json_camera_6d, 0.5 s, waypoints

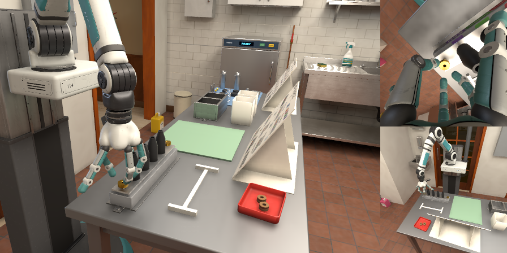R -178 124 742, -4 93 35, 95 15 -29, 38, tips 0 -27 147, 110 -36 132, 16 22 147, -16 22 147, -110 -36 132. Base. Camera 1348, 4 -93 -36
{"arm": {"position": [-0.178, 0.124, 0.742], "rotation": [0.320, -0.321, 0.891, 0.946, 0.152, -0.285], "gripper": 0.038, "thumb": [0.000, -0.027, 0.147], "index": [0.110, -0.036, 0.132], "middle": [0.016, 0.022, 0.147], "ring": [-0.016, 0.022, 0.147], "little": [-0.110, -0.036, 0.132]}, "base": [0.000, 0.000, 0.000]}

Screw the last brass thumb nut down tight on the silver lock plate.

{"arm": {"position": [-0.189, 0.096, 0.697], "rotation": [0.319, -0.111, 0.941, 0.946, 0.090, -0.310], "gripper": 0.039, "thumb": [0.000, -0.027, 0.147], "index": [0.114, -0.037, 0.129], "middle": [0.016, 0.023, 0.147], "ring": [-0.016, 0.023, 0.147], "little": [-0.113, -0.036, 0.129]}, "base": [0.000, 0.000, 0.000]}
